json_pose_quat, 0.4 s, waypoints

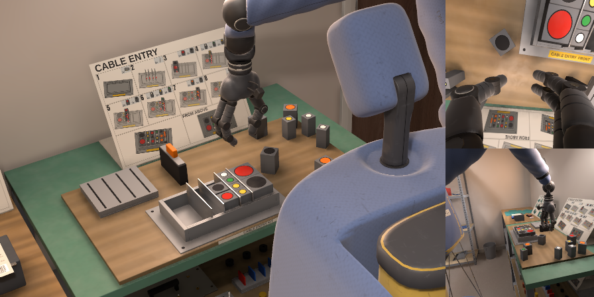R 813 -110 992, 0 4 -100, -15 99 4, 50, tips 0 -37 176, 15 35 178, -15 35 178. Camera -682 598 1972, 78 -34 -53, -44 -90 -7
{"arm": {"position": [0.813, -0.110, 0.992], "rotation": [0.000, 0.075, -0.997, -0.022], "gripper": 0.050, "thumb": [0.000, -0.037, 0.176], "index": [0.015, 0.035, 0.178], "middle": [-0.015, 0.035, 0.178]}}

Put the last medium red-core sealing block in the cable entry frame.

{"arm": {"position": [0.927, -0.214, 0.988], "rotation": [-0.003, 0.102, -0.995, -0.019], "middle": [-0.015, 0.036, 0.178]}}
